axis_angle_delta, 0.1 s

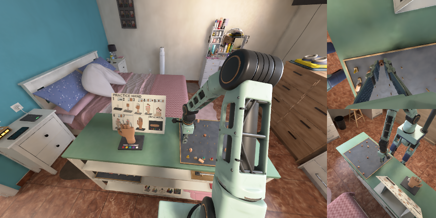R 475 33 876, 1 0 -100, 100 7 1, 17. Base. Camera 5 142 1543, 76 6 -65, 8 -100 0

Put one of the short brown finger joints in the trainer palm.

position: 0.0 1.0 3.4; rotation: 0.02 0.95 0.30 0.2; gripper: 1.1
base: 0.0 0.0 0.0
